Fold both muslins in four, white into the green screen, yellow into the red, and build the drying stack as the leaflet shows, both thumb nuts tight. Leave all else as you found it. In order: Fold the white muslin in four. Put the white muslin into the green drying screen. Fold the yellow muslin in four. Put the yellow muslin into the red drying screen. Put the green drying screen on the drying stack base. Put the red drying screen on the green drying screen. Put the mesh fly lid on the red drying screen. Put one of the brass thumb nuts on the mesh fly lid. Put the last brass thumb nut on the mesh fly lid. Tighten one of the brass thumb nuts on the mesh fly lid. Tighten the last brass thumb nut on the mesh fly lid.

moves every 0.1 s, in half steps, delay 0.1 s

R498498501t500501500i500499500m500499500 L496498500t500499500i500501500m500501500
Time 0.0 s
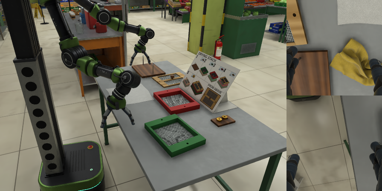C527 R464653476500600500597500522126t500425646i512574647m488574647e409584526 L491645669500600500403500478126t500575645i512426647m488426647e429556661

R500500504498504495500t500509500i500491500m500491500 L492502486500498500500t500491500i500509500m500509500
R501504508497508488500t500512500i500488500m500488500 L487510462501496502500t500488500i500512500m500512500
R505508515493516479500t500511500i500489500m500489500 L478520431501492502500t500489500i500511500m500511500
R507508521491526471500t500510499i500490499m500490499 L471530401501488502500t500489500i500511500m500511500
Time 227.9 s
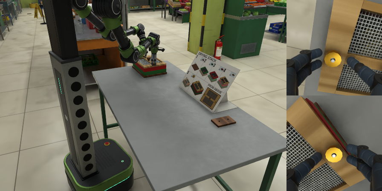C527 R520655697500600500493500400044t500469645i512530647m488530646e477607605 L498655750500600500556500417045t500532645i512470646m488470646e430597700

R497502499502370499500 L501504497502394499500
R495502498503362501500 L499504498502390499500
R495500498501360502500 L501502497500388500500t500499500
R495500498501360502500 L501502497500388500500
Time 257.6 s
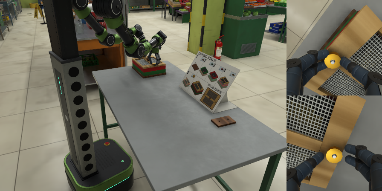C527 R519654694502600499581498441038t500472646i512527647m488527646e483602610 L498655748499600500584501446018t500517644i512482645m488482645e425603693

R497496497499360503500t500503500i500497500m500498500
R495496498499394503500t500505500i500495500m500496500
R494498496499436503500t500505500i500495500m500496500
R497500497499474503500t500505500i500495500m500496500
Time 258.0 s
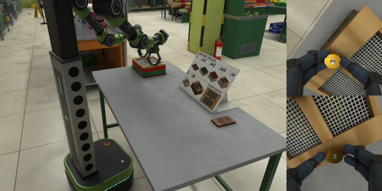C527 R519654694501600500600499508030t500476646i512523647m488524646e489588623 L498655748499600500584501446018t500517644i512482645m488482645e425603693

Rt500504500i500495500m500496500
R498500496500500500500t500503500m500496500
R500498496500506500500i500498500m500499500
R498498496500526500500t500507498i500495499m500496499
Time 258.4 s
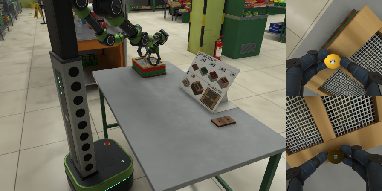C527 R519655694501600500599499512024t500479646i512520647m488521646e490587623 L498655748499600500584501446018t500517644i512482645m488482645e425603693

R499498498500550500500t500510496i500493497m500494498
R499498498500570500500t500509496
R501498497502582499500t500508497i500493498m500493498
R500498496503588501500t500509497m500492498
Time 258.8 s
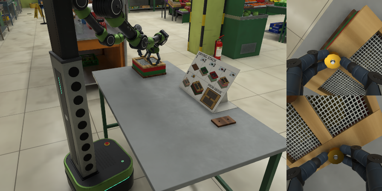C527 R519655694501600499599499486021t500481645i512519646m488520646e489591620 L498655748499600500584500446018t500517644i512482645m488482645e425603693

R500498496503590501500t500511496i500491497m500491497
R500498496503590501500t500512496
R498498496503590501500
R498498496503588501500t500511497i500493498m500492498
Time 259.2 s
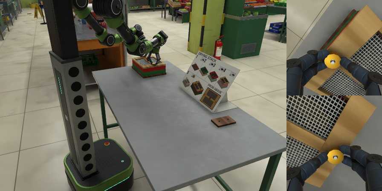C527 R519655695501600500581499442020t500481645i512518646m488520646e485599613 L498655748499600500584500446018t500517644i512482645m488482645e425603693

R498496496503588501500
R498498496500588500500
R498498496500590500500t500510496m500493498
R498498496502590499500t500509497i500495498m500494498
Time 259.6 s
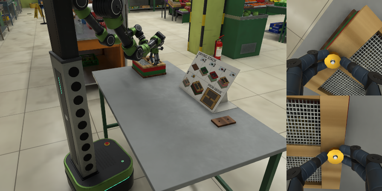C527 R519655695500600499540499408021t500481645i512518646m488519646e479606606 L498655748499600500584501446018t500517644i512482645m488482645e425603693

R498498496502590499500t500508497m500495498
R498498496502590499500i500496499m500495499
R498498496502588499500
R498498496502568499500
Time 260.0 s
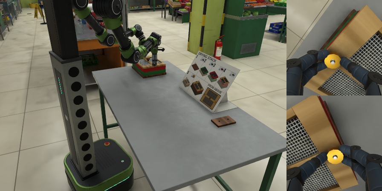C527 R519655695500600500499500400021t500481645i512518646m488520646e476609603 L498655748499600500584501446018t500517644i512482645m488482645e425603693

hold
hold
hold
hold
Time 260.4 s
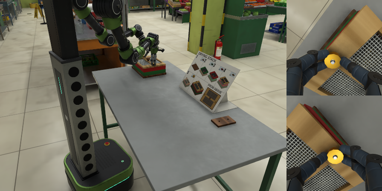C527 R520655695500600500476500403021t500481645i512518646m488520646e473610602 L498655748499600500584501446018t500517644i512482645m488482645e425603693

hold
Rt500507498i500497499m500496499
Rt500503499i500499499m500498499
Rt500499500i500501500m500501500
Rt500498500i500502500m500502500
Rt500497500i500503500m500503500
Rt500496500i500504500m500504500
R499498498t500494500i500507500m500505500
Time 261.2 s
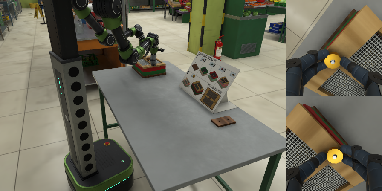C527 R519655694500600500475500403027t500477645i512520646m488522646e473610602 L498655748499600500584501446018t500517644i512482645m488482645e425603693

Rm500504500
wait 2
Rm500501500
R499496498500498500500
R499494498500492500500
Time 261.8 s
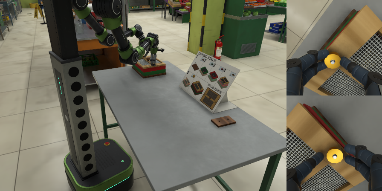C527 R519655695501600500476500403038t500472645i512527646m488526646e473610602 L498655748499600500584501446018t500517644i512482645m488482645e425603694

R499494498500458500500
R498496496500420500500
R498498496500386500500
R497498499500368500500
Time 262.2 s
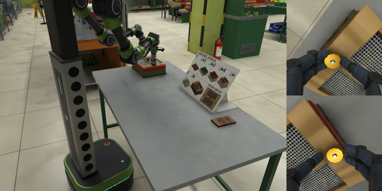C527 R519654694501600499493499400038t500472645i512527646m488527646e474609603 L498655748499600500584501446018t500517644i512482645m488482645e425603693

R497498499500360500500
R497496499501358502500
R497496499501358502500
R497496499502358504500
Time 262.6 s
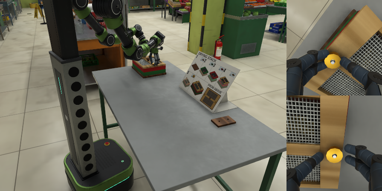C527 R519654694502600499568498427038t500472645i512527646m488527646e483601611 L498655748499600500584501446018t500517644i512482645m488482645e425603693

R497496499501358502500
R497494497499362503500t500503500i500498500m500498500
R496496495499394503500t500511500i500489500m500489500
R496498495t500505499i500496500m500496500
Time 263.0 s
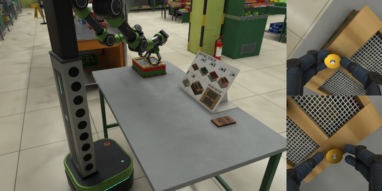C527 R519654694502600500599498485037t500472645i512527646m488527646e488593619 L498655748499600500584501446018t500517644i512482645m488482645e425603693

Rt500501500i500499500m500499500
R498500496t500505500i500499500m500495500
R498500496500500500500t500504500i500499500m500495500
R499498498500504500500t500505500i500499500
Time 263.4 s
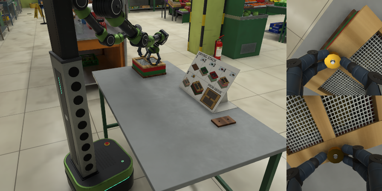C527 R519655694501600500599499512024t500480645i512522647m488520647e490587623 L498655748499600500584501446018t500517644i512482645m488482645e425603693

Rt500505498i500495498m500496498
R499498498500504500500t500514494i500488496m500489496
R499498498500504500500t500522489i500481493m500482492
R499498498500506500500t500522490m500482493
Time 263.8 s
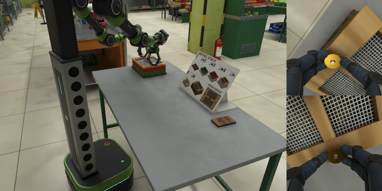C527 R519655694501600500599499510021t500482645i512520646m488519646e490587623 L498655748499600500584501446018t500517644i512482645m488482645e425603693

R499496498502518499500t500522490i500482494m500481493
R499496498502534499500t500520491i500483494m500483494
R499496498502548499500t500522489i500482493m500481492
R499496498501556502500m500481493 Lt500481492m500519492
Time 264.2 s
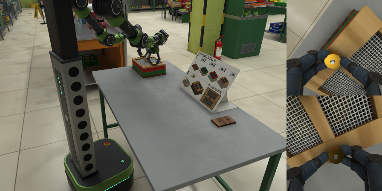C527 R519655694501600500600499499019t500483644i512519646m488518646e489590621 L498655748499600500584501446018t500517644i512482645m488482645e425603693

R499496498501558502500t500518492i500485495m500485494
R501496497501560502500t500515494i500488496m500487495
R499496498503560501500
R499496498502560499500
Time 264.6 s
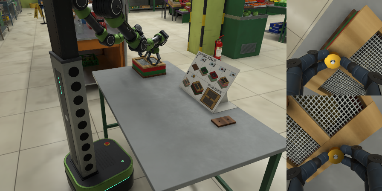C527 R519655694501600500596499472019t500483644i512519646m488518646e487594617 L498655748499600500584500446018t500517644i512482645m488482645e425603693

R499496498502560499500
R499496498500560500500t500517493i500487496m500486495
R499496498501560502500t500519492i500485495m500484494
R499496498503560501500t500521490i500483494m500483493
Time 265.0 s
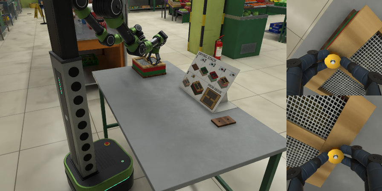C527 R519655694501600500582499443019t500482644i512519646m488518646e484600612 L498655748499600500584500446018t500517644i512483645m488482645e425603693

R499496498502558499500t500522490i500482494m500482493
R499496498502558499500
R499496498502558499500
R501496497502560499500
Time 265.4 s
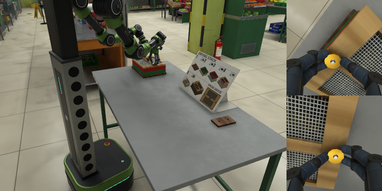C527 R519655695501600500560499420019t500483644i512519646m488518646e481604608 L498655748499600500584500446018t500517644i512483645m488482645e425603693

R500496496502560499500
R500496496503560501500
R500496496501560502500t500521491i500483494m500483494
R501496497501560502500
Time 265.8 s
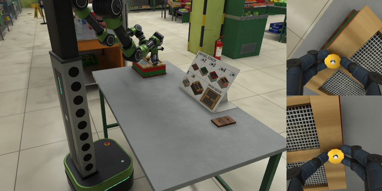C527 R519655695501600500532500405019t500482644i512519646m488518646e478607605 L498655748499600500584500446018t500517644i512483645m488482645e425603693

R498496496500560500500
R498498496502560499500
R498498496502560499500t500520491i500485494m500484494
R501498497502560499500m500485494
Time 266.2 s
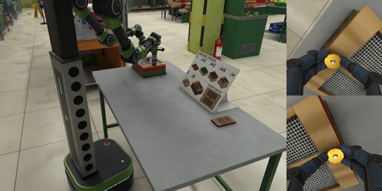C527 R519655695500600500500500400019t500482645i512519646m488517646e475609603 L498655748499600500584500446018t500517644i512483645m488482645e425603693

R501496497502546499500
hold
R501496497500514500500
hold
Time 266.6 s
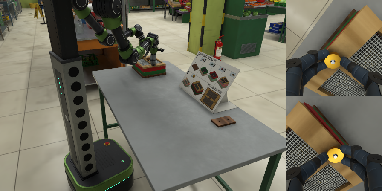C527 R519655695500600500474501403019t500482645i512519646m488517646e473610602 L498655748499600500584500446018t500517644i512483645m488482645e425603693

hold
hold
L498498496502508499500
L498498496501518497500
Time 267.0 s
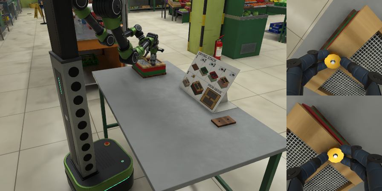C527 R519655695500600500473500404019t500482645i512519646m488517646e473610602 L498655748499600500584500446018t500517644i512483645m488482645e425603693

L498498496501526497500
L498498496500528500500
L499498498500530500500
L501498497500530500500
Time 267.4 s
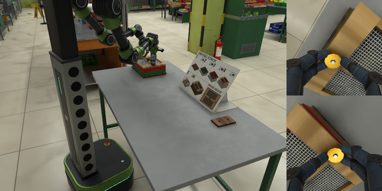C527 R519655695500600500473500404019t500482645i512519646m488517646e473610602 L498655748500600500577500436018t500518644i512482645m488482645e426603694

R499498498500500500500 L499498498500498500500
hold
L498498496
hold
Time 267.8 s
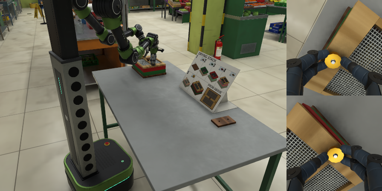C527 R519655695500600500473500404019t500482645i512519646m488517646e473610603 L498655748500600500577500436019t500518644i512483645m488482645e426602695

hold
Rt500517493i500487495m500487495
Rt500507497i500494498m500494498
Rt500499500i500501500m500501500
R500498496t500498500i500502500m500502500
Rt500497500i500503500m500503500
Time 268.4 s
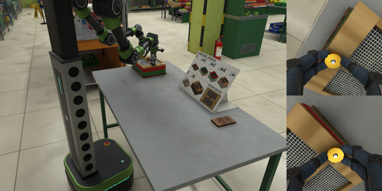C527 R519655695500600500473500404022t500481645i512521646m488519646e473610603 L498655748500600500577500436019t500518644i512483645m488482645e426602695

Rt500496500i500503500m500503500
Rt500495500i500504500m500505500
Ri500502500
hold
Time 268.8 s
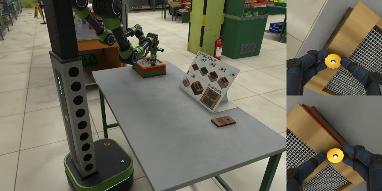C527 R519655695500600500473500404032t500475645i512525646m488524646e473610602 L498655748500600500577500436018t500518644i512483645m488482645e426602695

R499496498500490500500
R501496497500478500500
R501496497500452500500
R500496496500426500500
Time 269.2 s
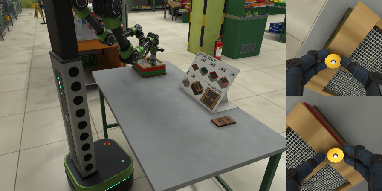C527 R519654695500600500479500402033t500474645i512525646m488525646e473610602 L498655748500600500577500436018t500518644i512483645m488482645e426602695

R498496496500406500500
R498498496503398501500t500501500i500498500m500498500
R499498498503420501500t500503500m500497500
R500500500503450501500t500500501i500499500m500499500
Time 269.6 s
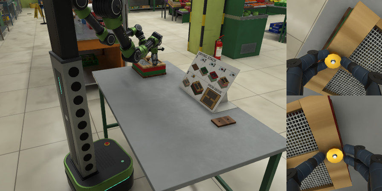C527 R519654694500600500532499405031t500475645i512524646m488524646e478607605 L498655748500600500577500436018t500518644i512483645m488482645e426602695

Rt500504499i500497499m500497499
Rt500511497i500491498m500491498
Rt500501500i500499500m500499500
R498498496t500505499i500497499m500496499
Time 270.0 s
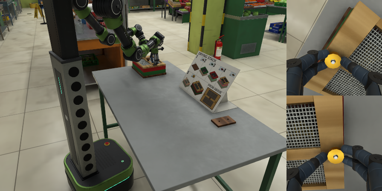C527 R519655695500600500541500409023t500480644i512520645m488520646e479606606 L498655748500600500577500436018t500518644i512483645m488482645e426602695

Rt500512495i500491497m500489496
Rt500520491i500485495m500483494
hold
Rt500520492i500484495m500482494
Rt500521490i500483494m500481493
hold
Ri500484494
Rt500521491
hold
R498498496500508500500
R498498496500516500500
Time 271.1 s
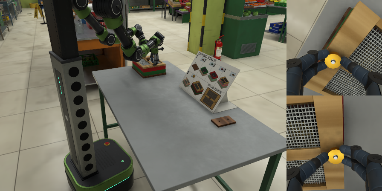C527 R519655695500600500540500409019t500482643i512518645m488519646e479606606 L498655748500600500577500436018t500518644i512483645m488482645e426602695

R498498496500524500500
R498498496501530502500 Lt500479491m500518493
R498498496502532499500
R498498496502532499500
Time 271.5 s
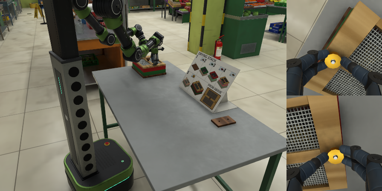C527 R519655695500600499531499405019t500482643i512517645m488519646e478607605 L498655748500600500577500436018t500518644i512483645m488482645e426602695

R498498496500532500500
R497498497500534500500
R497498497501534502500
R497498497502534499500
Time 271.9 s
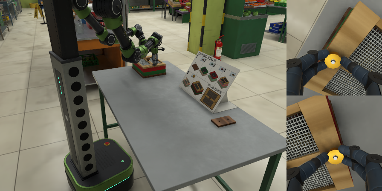C527 R520655695500600500515499401018t500482643i512516645m488519646e477608604 L498655748500600500577500436018t500518644i512483645m488482645e426602695

R497498497502528499500
R497498497500522500500i500488495m500480493
R495498498501518502500
R495498498501516502500
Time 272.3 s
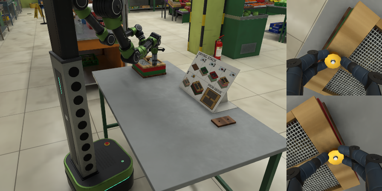C527 R520655695501600500500500400018t500482643i512515645m488519646e475609603 L498655748500600500577500436018t500518644i512483645m488482645e426602695

R495498498500514500500
R494498496500512500500
R494498496500510500500
hold
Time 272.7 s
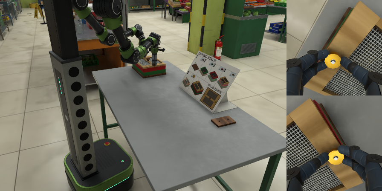C527 R520655695500600500492500400018t500482643i512515645m488520646e475609603 L498655748500600500577500436018t500518644i512483645m488482645e426602695

hold
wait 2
R498498496500500500500
Rm500479491
hold
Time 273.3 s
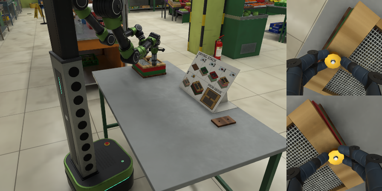C527 R520655695500600500491500400018t500482643i512515645m488520646e475609603 L498655748500600500577500436018t500518644i512483645m488482645e426602695

hold
R498498496500500500500
hold
hold
hold
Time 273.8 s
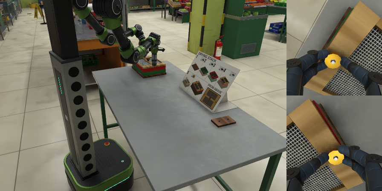C527 R520655695500600499492499400018t500482643i512515645m488520646e475609603 L498655748500600500577500436018t500518644i512483645m488482645e426602695

Rt500516493i500491496m500483493
Rt500506498i500496499m500493498
Rt500499500i500501500m500501500
Rt500498500i500502500m500502500
Rt500497500i500504500m500503500
hold
R499498498
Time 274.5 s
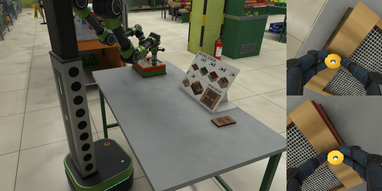C527 R520655695500600499492499400024t500479644i512517645m488522646e475609603 L498655748500600500577500436018t500518644i512483645m488482645e426602695

hold
Rt500501500
R495496498502496499500
R492496497502484499500
R490496498500462500500
R492496497501438502500
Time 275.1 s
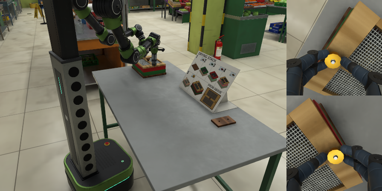C527 R520654695501600500494500400026t500479644i512520645m488524646e475609603 L498655748500600500577500436018t500518644i512483645m488482645e426602695

R495498498501422502500
R497498499501418502500
R497496499503436501500i500498500
R499496498i500498499
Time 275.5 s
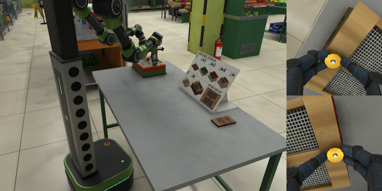C527 R519655695500600499530499405026t500479644i512521645m488524646e478607605 L498655748500600500577500436018t500518644i512483645m488482645e426602695

Ri500497499
R499498498500494500500t500499502i500501501m500498501
Rt500501500i500498500m500497499
R499500498t500505499i500495499m500494499
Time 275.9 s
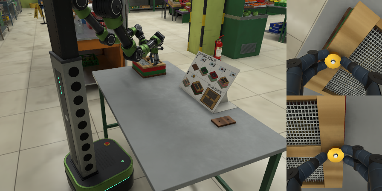C527 R519654695500600500545500411027t500479644i512521646m488523646e480606606 L498655748500600500577500436018t500518644i512483645m488482645e426602695

Rt500507497i500493498m500494498
Rt500505499i500494499
R499500498
R499502498t500505499i500493499m500496499
Rt500511496i500489497m500491498
Rt500517493i500484495m500487496
Rt500519492i500482494m500485495
Rt500521491i500480493m500484494
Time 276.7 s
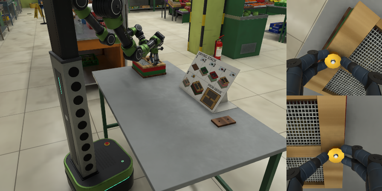C527 R519655695500600500546500411020t500483643i512520646m488519645e480606606 L498655748500600500577500436018t500518644i512483645m488482645e426602695

hold
Rm500484494
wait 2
R499500498500508500500
R499500498500514500500
R499500498500520500500
R501500497502522499500
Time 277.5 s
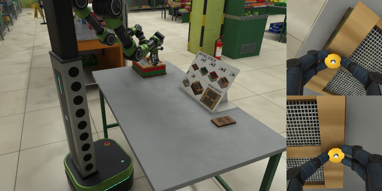C527 R519655695500600500542500409019t500483643i512520646m488519645e479606606 L498655748500600500577500436018t500518644i512483645m488482645e426602695

R501500497502524499500
R499500498501524502500
R499500498501526502500
R499500498500524500500
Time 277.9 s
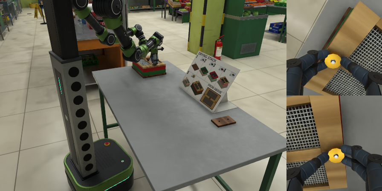C527 R519655695500600500531500405020t500483644i512519646m488519645e478607605 L498655748500600500577500436018t500518644i512483645m488482645e426602695

R499500498500524500500
R497500497500524500500
R497500497502524499500
R497500497502524499500i500484493m500482493
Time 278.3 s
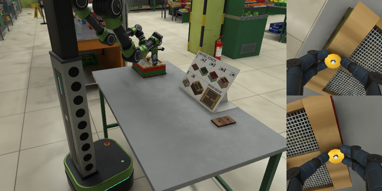C527 R519655695500600500519500402019t500483643i512517646m488520646e477608604 L498655748500600500577500436018t500518644i512483645m488482645e426602695

R497500497500524500500
R496500500501524502500
hold
R495500498
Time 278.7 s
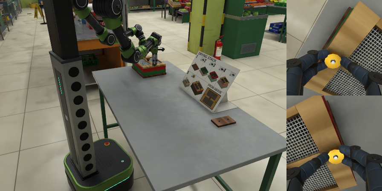C527 R519655695500600500507500400018t500483643i512517645m488519645e476609603 L498655748500600500577500436018t500518644i512483645m488482645e426602695

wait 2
R495500498500502500500
hold
R499498498500500500500
hold
